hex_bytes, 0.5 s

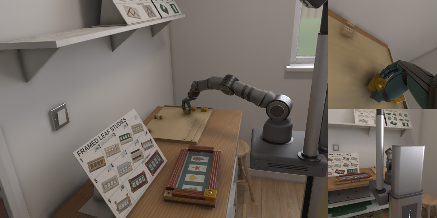R 107 667 1673, 0 100 -1, -54 1 84, 39, tips 13 13 105, 18 64 105, 3 64 105. Base. Camera 702, -3 36 93, 100 7 0

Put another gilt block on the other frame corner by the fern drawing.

7FD8006F4800800800B3A80A8007F4800800800800800800800800800
